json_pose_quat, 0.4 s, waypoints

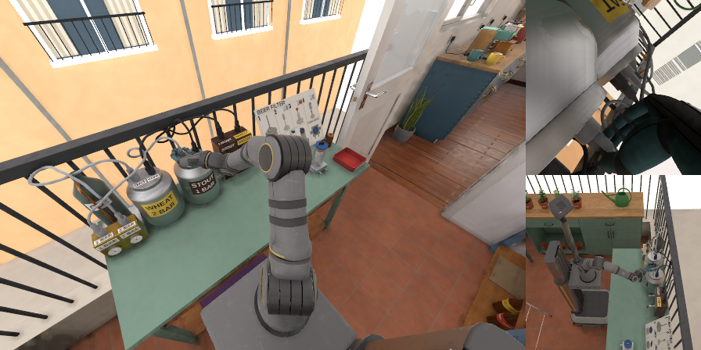R 639 9 1020, 100 0 0, 0 100 0, 15, tips 13 23 104, 18 52 105, 4 50 106. Base. Camera 3 110 1491, 54 -42 -73, -61 -79 0
{"arm": {"position": [0.639, 0.009, 1.020], "rotation": [0.709, 0.003, 0.705, 0.001], "gripper": 0.015, "thumb": [0.013, 0.023, 0.104], "index": [0.018, 0.052, 0.105], "middle": [0.004, 0.050, 0.106]}, "base": [0.000, 0.000, 0.000]}

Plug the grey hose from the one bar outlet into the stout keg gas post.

{"arm": {"position": [0.640, 0.009, 1.019], "rotation": [0.708, 0.002, 0.706, 0.000], "gripper": 0.033, "thumb": [0.013, 0.017, 0.104], "index": [0.018, 0.061, 0.105], "middle": [0.004, 0.063, 0.105]}}
